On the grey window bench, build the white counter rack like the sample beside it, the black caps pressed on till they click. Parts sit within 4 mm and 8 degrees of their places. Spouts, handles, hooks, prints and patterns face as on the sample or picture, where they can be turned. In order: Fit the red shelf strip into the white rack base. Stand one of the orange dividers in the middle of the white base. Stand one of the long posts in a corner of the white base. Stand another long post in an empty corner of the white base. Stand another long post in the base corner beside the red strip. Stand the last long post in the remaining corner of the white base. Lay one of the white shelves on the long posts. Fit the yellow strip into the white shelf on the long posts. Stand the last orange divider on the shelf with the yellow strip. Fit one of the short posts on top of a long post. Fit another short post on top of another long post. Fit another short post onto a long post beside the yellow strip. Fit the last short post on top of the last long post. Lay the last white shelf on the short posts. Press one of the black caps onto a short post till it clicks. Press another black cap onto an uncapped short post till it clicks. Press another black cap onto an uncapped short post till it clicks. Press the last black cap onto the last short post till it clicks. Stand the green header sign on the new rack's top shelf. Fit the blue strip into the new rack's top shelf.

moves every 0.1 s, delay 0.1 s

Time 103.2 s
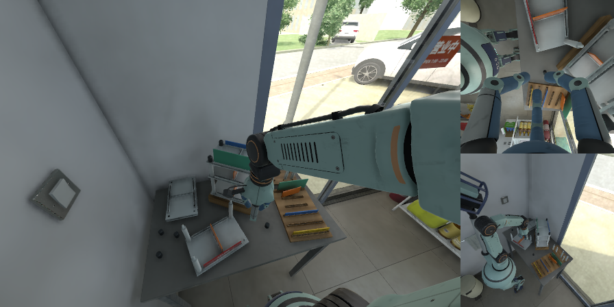C540 R526614316499600498522502598029t500478646i519511646m480511646e551509245

R541499537500491499500
R540500538501492499500
R539501539501492499500
R537501540501492499500
R535502542501492499500
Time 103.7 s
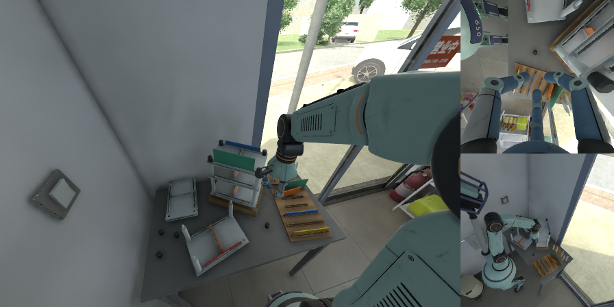C540 R545613333499600498507502600029t500478646i519511646m480511646e548510257

R534503543501492499500
R533505543501492499500
R532506545501492499500
R530506545501492499500
R529508545501492499500
